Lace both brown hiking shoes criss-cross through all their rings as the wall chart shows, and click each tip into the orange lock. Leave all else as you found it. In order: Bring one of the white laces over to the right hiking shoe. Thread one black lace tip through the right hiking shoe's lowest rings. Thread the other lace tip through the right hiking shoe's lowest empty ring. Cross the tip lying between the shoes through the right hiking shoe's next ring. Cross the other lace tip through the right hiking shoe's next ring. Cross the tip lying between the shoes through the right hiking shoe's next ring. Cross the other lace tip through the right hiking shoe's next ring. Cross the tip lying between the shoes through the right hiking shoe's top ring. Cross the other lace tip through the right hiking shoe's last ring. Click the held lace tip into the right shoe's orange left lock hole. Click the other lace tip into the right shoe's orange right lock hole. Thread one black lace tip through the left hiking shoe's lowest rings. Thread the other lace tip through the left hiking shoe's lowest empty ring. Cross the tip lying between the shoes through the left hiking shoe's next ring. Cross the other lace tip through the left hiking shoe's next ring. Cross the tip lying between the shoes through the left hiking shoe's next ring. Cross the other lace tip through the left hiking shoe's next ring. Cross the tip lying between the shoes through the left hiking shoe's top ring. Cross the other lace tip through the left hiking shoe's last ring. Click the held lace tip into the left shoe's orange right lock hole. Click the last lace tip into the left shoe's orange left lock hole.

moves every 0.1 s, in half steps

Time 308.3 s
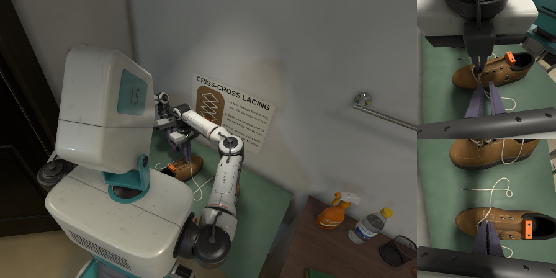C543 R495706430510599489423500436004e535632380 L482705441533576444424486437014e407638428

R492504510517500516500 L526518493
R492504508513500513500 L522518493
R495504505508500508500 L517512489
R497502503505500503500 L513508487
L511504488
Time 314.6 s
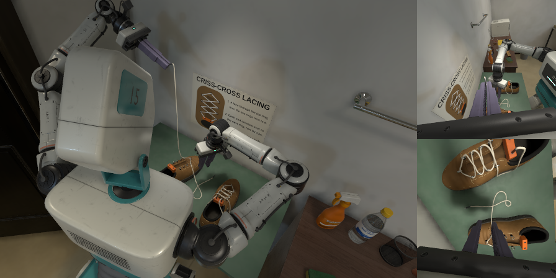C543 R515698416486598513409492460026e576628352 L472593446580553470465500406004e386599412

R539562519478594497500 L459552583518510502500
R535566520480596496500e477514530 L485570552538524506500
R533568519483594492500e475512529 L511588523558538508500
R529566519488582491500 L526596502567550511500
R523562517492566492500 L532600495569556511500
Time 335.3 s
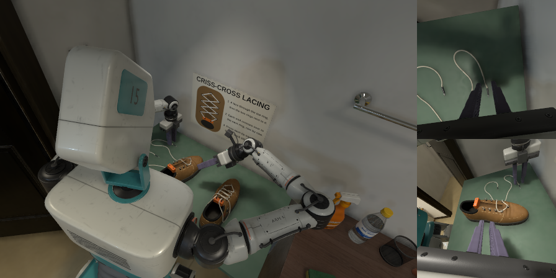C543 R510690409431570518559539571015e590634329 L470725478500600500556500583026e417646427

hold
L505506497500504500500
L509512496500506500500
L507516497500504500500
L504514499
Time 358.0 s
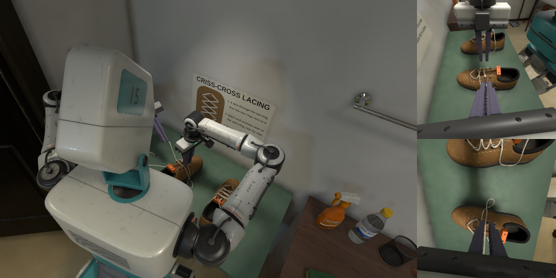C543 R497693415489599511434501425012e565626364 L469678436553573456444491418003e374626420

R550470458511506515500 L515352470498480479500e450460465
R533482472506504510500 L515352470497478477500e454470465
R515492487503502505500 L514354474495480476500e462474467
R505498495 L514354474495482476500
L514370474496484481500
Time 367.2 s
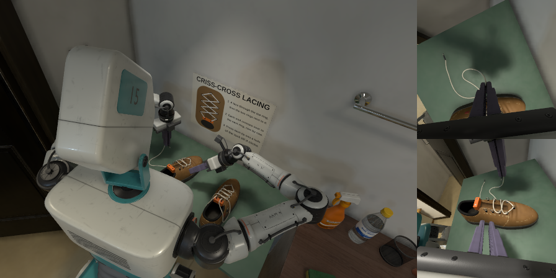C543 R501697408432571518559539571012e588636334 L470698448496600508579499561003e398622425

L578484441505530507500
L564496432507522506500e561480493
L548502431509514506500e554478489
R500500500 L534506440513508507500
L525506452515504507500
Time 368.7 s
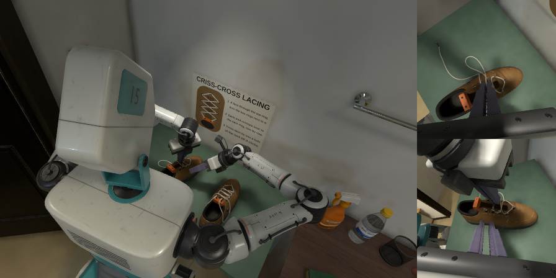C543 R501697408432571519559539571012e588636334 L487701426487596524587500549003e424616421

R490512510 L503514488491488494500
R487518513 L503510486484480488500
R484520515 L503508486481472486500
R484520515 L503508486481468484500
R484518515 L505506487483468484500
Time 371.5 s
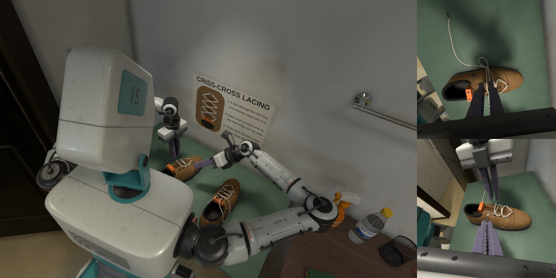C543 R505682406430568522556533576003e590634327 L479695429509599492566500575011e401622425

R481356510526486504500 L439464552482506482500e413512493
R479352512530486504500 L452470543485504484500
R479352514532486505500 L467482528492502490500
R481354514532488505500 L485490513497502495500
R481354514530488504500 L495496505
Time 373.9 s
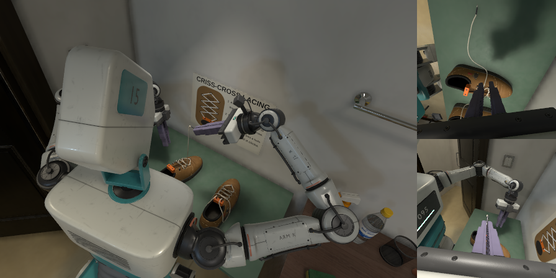C543 R503627393424555535540497591003e591623312 L470688438523594476520520596014e386624423

R517600467509476459500 L499498506466412517500
R508622500514468444500 L497498505465412519500
R502632517514460437500 L494498507465414521500
R501634523512454437500e477474585 L493498505462414522500
R501634525507452438500 L491498502462414524500
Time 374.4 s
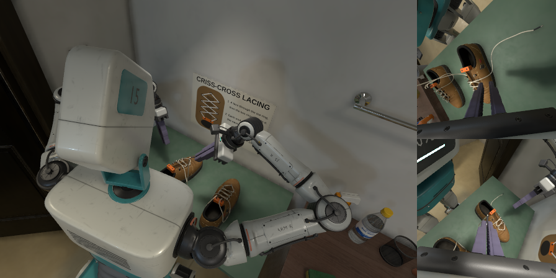C543 R506657391445580523507477597004e589621323 L469687439529590467447544573014e384624423

R501632525505450442500 L490500500460416524500e491490496
R501632525500448445500 L490502500460418526500
R502630527495446448500 L490500498457420529500
R511616533494452460500 L491500496454422531500
R526602542496458472500 L489498494454422531500
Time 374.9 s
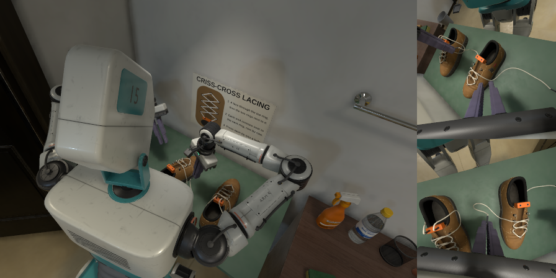C543 R507696399489599504445491583004e575622352 L466687439537583458407534485014e382622422

R541586548498464483500 L490496490453422535500
R550574552500470490500 L492498490453426535500e495484493
R555568557499476494500e493532515 L493498492461438530500e499486496
R553566557499480496500 L495496493468454524500
R546558553501486496500 L495498495481474514500
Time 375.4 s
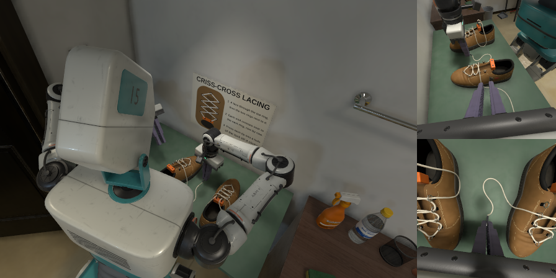C543 R520717413499600499423500564004e570632360 L464686436543576451433491426014e380620420

R541550548502494498500 L498500500492490507500
R536536543
R531526537
R525516534 L500500500500500500500
R524510532502500498508
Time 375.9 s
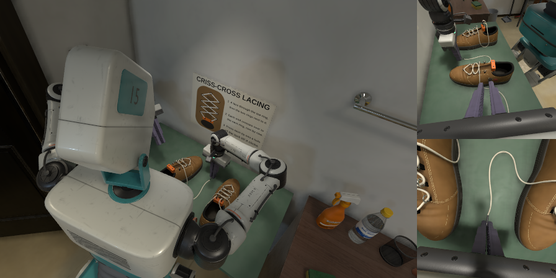C543 R529726425500600499421500562005e567639363 L464686436543576451437486424014e380620420

R517504524
R511502515502500500522
R505500507
R502500502500500500500
hold
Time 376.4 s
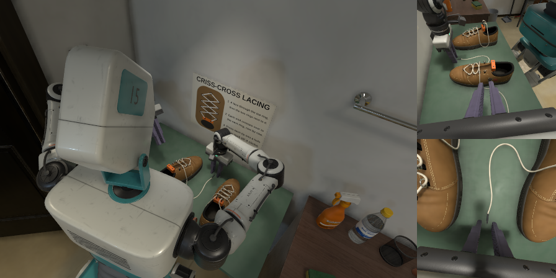C543 R532727428500600500421500562027e566640364 L464686436543576451437486424014e380620420

hold
R500496500
R497494497
R489496485
R481498475
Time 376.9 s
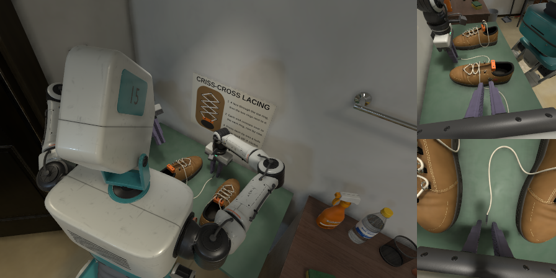C543 R531727427500600500421500562027e567639364 L464686436543576451437486424014e380620420

R479498473
R482500478
R491500486
R497500495
hold
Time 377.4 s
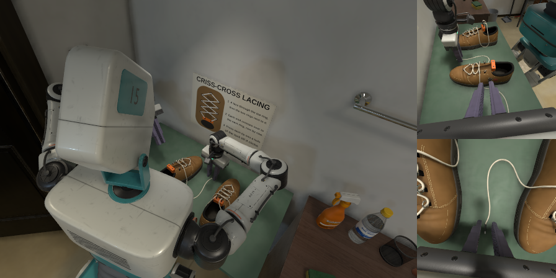C543 R527726422500600500421500562027e568638363 L464686436543576451437486424014e380620420

hold
hold
hold
hold
hold
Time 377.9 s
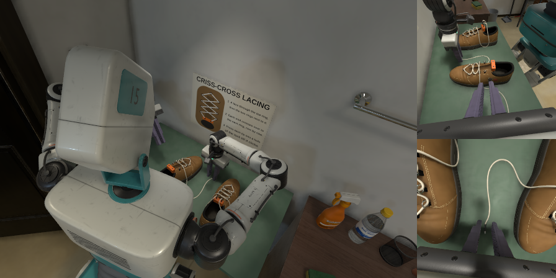C543 R527726422500600500421500562027e568638363 L464686436543576451437486424014e380620420

hold
hold
R499502494500496500500
R498504489500494500500
R500508492500496500500
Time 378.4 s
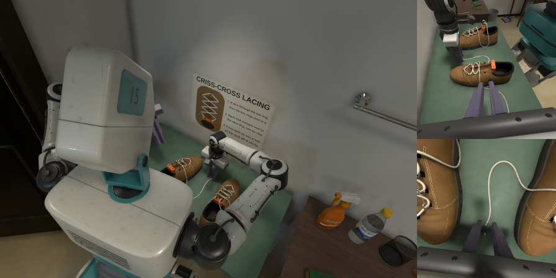C543 R527727421500600500420500560027e569638362 L464686436543576451437486424014e380620420

R501510496
hold
hold
R502502500500500500474
hold
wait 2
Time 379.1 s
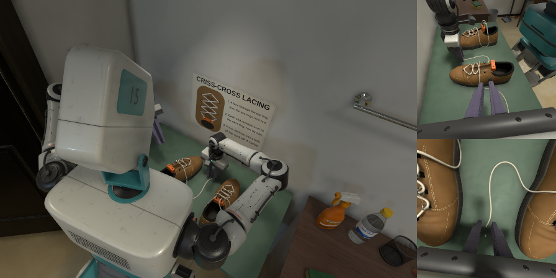C543 R527728421500600500419500559016e569639362 L464686436543576451437486424014e380620420

hold
hold
hold
hold
R500484500500496500500 L505508495
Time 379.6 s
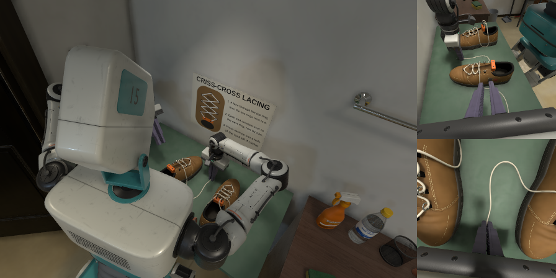C543 R527727421500600500419500559003e569639362 L464686436543576451437486424014e380620420

R498462498498486500500 L508520490
R497430493498462498500 L514534485
R494406489497438495500 L518542482
R485400482495416495500e495442493 L516534483
R473408474493402496500 L510522490
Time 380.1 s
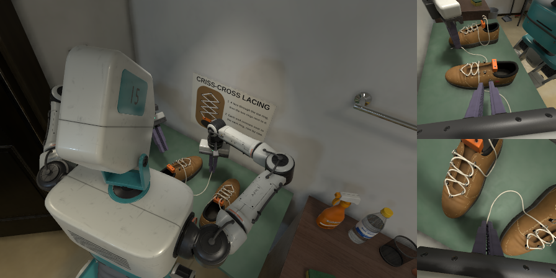C543 R525705417504600499400504508003e569629360 L468695432543576451437486424014e382622422

R452430465491396496500 L505510495
R433452461489396495500
R421472468488396497500
R415484486488400497500
R414496510486418497500
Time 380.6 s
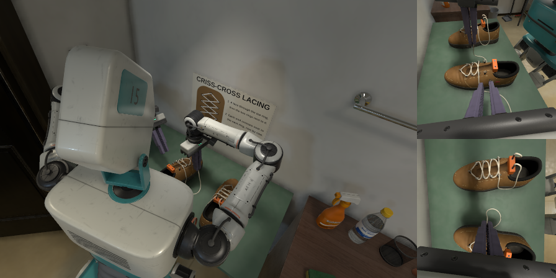C543 R505695411510599495438503422003e560623367 L468696432543576451437486424014e382623422

R415502531487438495500
R427506535490464490500
R440506530493486486500
R461506520495498487500
R477504513498500491500
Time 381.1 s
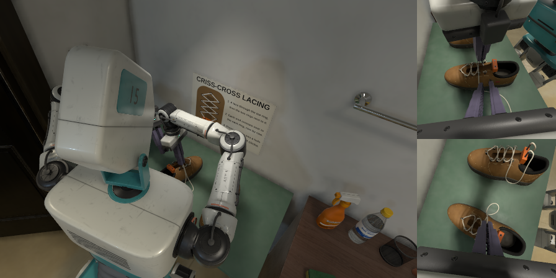C543 R488697418522597489457499410003e534625379 L468696432543576451437486424014e382623422

R490502506499500496500
R498500502
hold
hold
R498506502500500498500
R498512502
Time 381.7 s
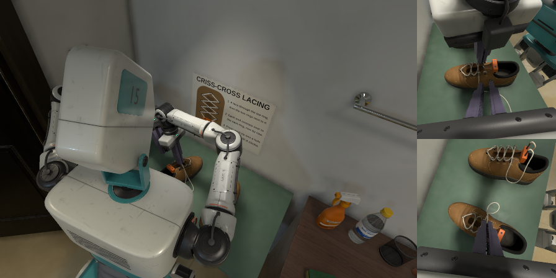C543 R487697418524596488457500410003e530626380 L468696432543576451437486424014e382623422

R494518501 L502502498
R491518502502504502500 L505506497
R489514502506510510500 L508512490
R487510503509514516500 L513518487
R487506503512518519500 L514522485
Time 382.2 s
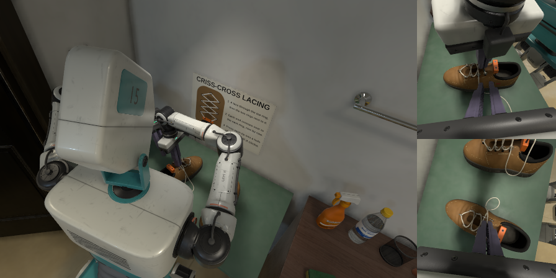C543 R485701419517598491451501413003e533628380 L470698430543576451437486424014e383623422

R487506503514520521500 L514522483
R485506505512520521500 L514518483
R487506505510518519500 L516516485
R493502503506512511500 L515512487
R498500502503506505500 L515508489
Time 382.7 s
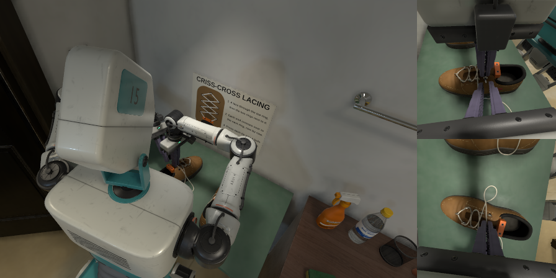C543 R482702420500600500437500422003e543629377 L474703426543576451437486424014e385625423

L512504490
L508504492
L505502495
hold
hold
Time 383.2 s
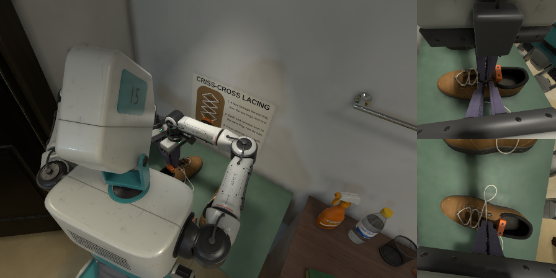C543 R482703420500600500436500423003e543629377 L476704424543576451437486424014e386625424

L500500502500498500485
hold
L500500500500500500500
hold
hold
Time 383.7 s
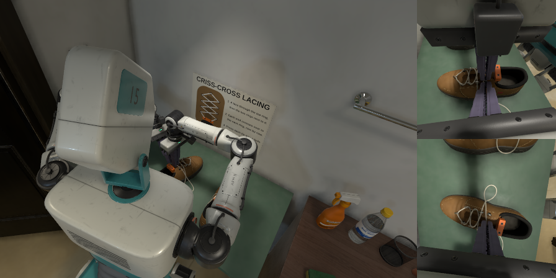C543 R482703420500600500436500423003e543629377 L476704424543576451437486423003e386625424

hold
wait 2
R500500500500500500510
R500500500500500500505
L498500502
L495500505
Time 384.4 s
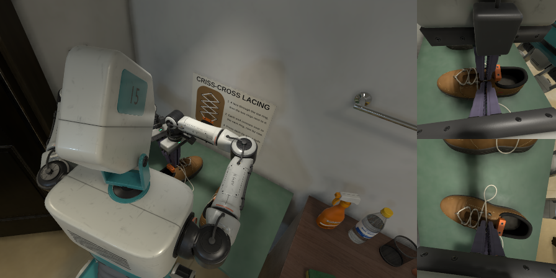C543 R482703420500600500436500423007e543629377 L476704424543576451437486423003e386625424

R500500498500500500506 L483500513
L471500520
R500496500 L463496529
R500490498 L460490534
R510480492502500500500 L463468531
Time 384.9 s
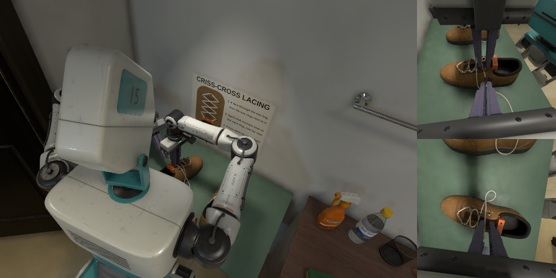C543 R482702420500600500436500423013e543629377 L468703430543576451437486423003e382626423

R522468484505502505500 L471438522500498498500
R537460469508504510500e570474462 L486408509502492492500e462464475
R553458454513504515500 L502382492501484486500e445458463
R561460448516506520500 L511364476498478481500e432464454
R563464448516506520500 L519354467497474475500e429474450
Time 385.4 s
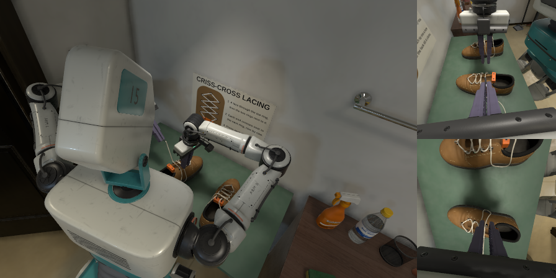C543 R495690409487598513433501426013e565624363 L466672430559570459448494415003e369617414

R550472460511506515500 L522354466496474472500
R530484476506504510500 L520356465494474472500
R513492488 L519368471495478476500
L516390475496486483500
L512422482496494489500
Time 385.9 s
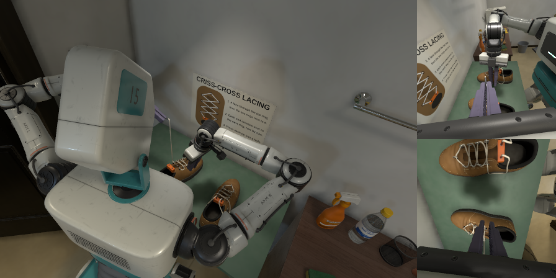C543 R501687404481597518431500427013e576625351 L471637422579555471465500406003e355614403

L506454489
L503478497
L502492498
hold
hold
hold
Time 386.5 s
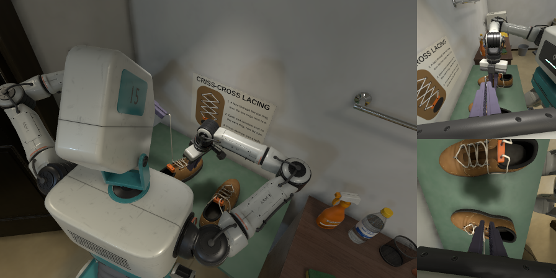C543 R501687404481597518431500427013e576625351 L472632421579553471465500406003e356612403

hold
R502500502499512506500 L483506511500500500508e493502494
R502500502494530511500 L464516523
R503498503487554520500 L440528540
R505496505482572527500 L421542552503500503500
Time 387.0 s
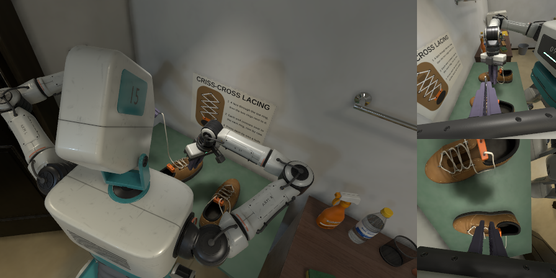C543 R501687405476595518413487452013e578626350 L462637428580553471466500406003e352616401

R507498504477582532500 L427566543509502514500
R506498501474588533500e521506470 L449588526516506528500
R508500500470588532500 L478612507525510544500e519476508
R509500498468586534500 L498630491533512554500e535466520
R507502495464586533500 L507636485534514559500e552464532
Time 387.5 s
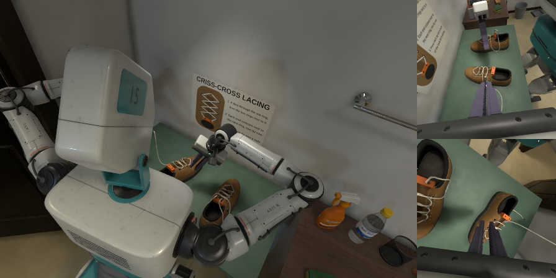C543 R503686405462591518413458527013e584628342 L453662431558579478458505409004e353616402

R505504495462584533500 L508632483532516558500
R503502495460582534500 L500626480529516553500e577468541
R502502492455580535500 L491616474525516546500e573482539
R500502492453580535500 L475598466517514536500e551494528
R500500492452578532500 L460586458511512525500e520516519
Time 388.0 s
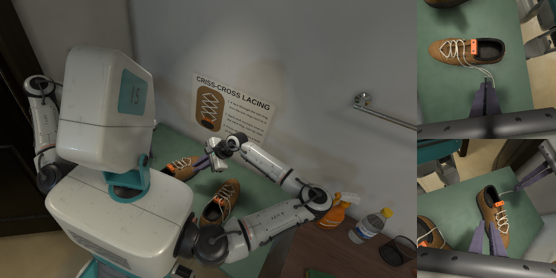C543 R504687403446582519486469594013e588631333 L450698423510599496442503419004e372609412

R496500491448576534500 L449578460508510518500e497532514
R494500490446574533500 L443576471507510514500e479552512
R496498491444572533500 L439574491504510509500e460572506
R493496492444566533500 L436572511501508506500e450572495
R493498494453554527500 L441564526500506502500e452562485
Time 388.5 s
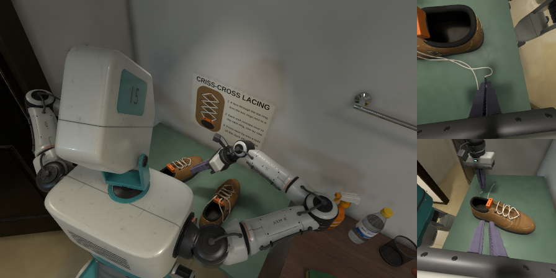C543 R502687400434573518551525583013e590633327 L434718420500600499434500424004e365624414

R495498495465540519500 L450554532e455554482
R498498498479522512500 L456540533e465544482
L462528533e473526484
R500500500 L467516530
L470510526502500502508
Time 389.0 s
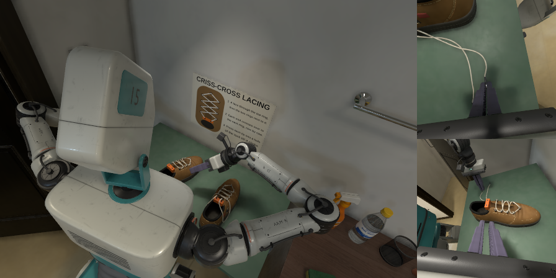C543 R502686400432571519559539571013e591633326 L423727429500600500434500425004e355634409

L477506520
R500500500500500500500 L487502513500500500522
L495500505
hold
L500500500
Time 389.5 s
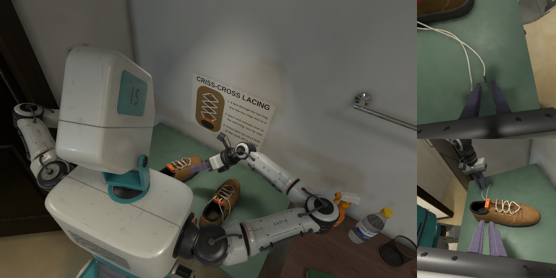C543 R502686400432571519559539571013e591633326 L420727431500600500434500425026e353635408

L500498500
L501488504
L504478511
L509472533500498500500
L516472550
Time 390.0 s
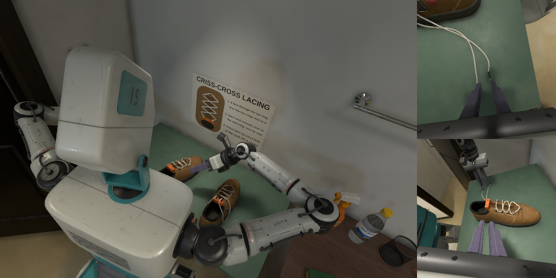C543 R502686400432571519559538571013e591633326 L422722436500600500434500424026e354633409

L516492550
L512512537502498500500
L506518520
L501514506
L500508502500500500500
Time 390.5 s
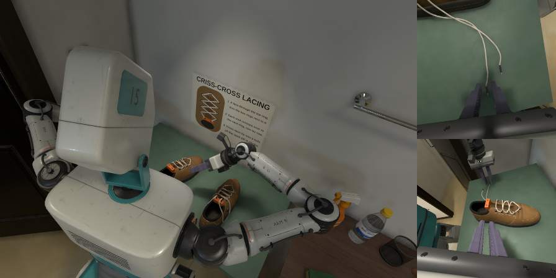C543 R502686400432571519559538571013e591633326 L424725443500600500435500424026e359633413

hold
L500500500
hold
hold
L500506500
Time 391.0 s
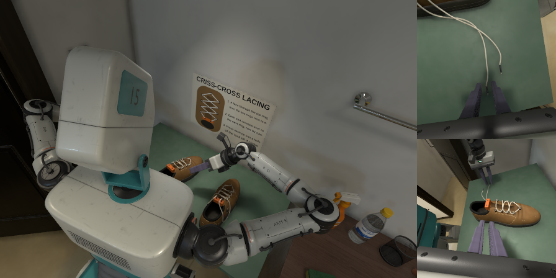C543 R502686400432571519559539571013e591633326 L424725443500600500435500424026e359634413

L500512500500498500500
L500516500
L500514502500498500500
L500508502
L500502500
L500502500500500500474
hold
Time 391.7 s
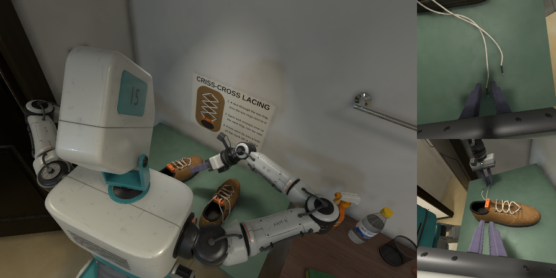C543 R502686400432571519559538571013e591633326 L424728443500600500436500423026e360635413

hold
hold
hold
hold
hold
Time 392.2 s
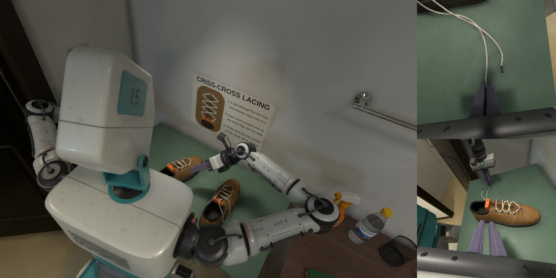C543 R502686400432571519559539571013e591633326 L424728443500600500436500423003e360635413

hold
R495508503 L500486500500502500500
R490518508 L500466498500508500500e497480495
R484532515 L507446495500528500500e499476496
R482542518 L516436491502552502500e502478498
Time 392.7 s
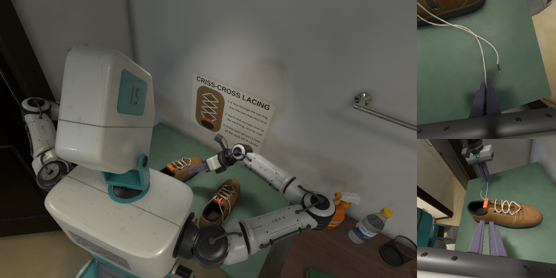C543 R499692402432571519559539571013e590634329 L425719443500600501425500434003e359631412

R484536515 L527442490502576502500e511478505
R490522508 L535450489502592502500e522480511
R495510505 L537454490501600504500e522478511
L539454490501600504500e528478512
L540456494501600504500e528478512
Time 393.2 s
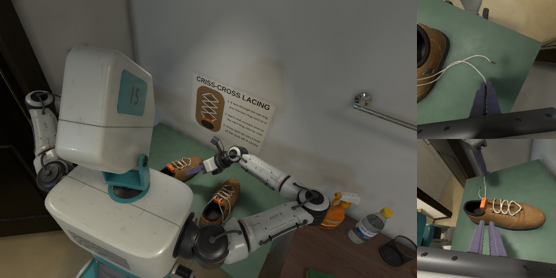C543 R497696404432571519559539571013e589636333 L435705440498600503402497517003e365625415

L541460499501602504500
L547468502501602506500
L553478501501600506500
L559484503499600506500
L560488505498600508500e559492521
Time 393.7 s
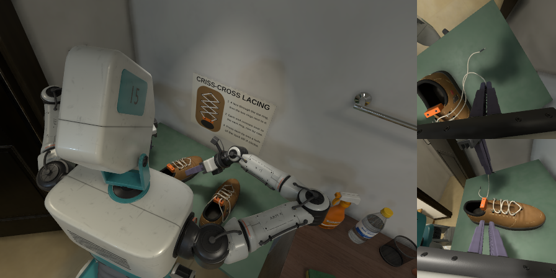C543 R497696404432571519559538571013e589636333 L449698440496600506459493591003e377622420

L564490506500600508500e564488518
L568488507500600508500e566492516
L571490505498602508500e566498515
L569492501498602508500e567500511
L565494485498598510500e562500507
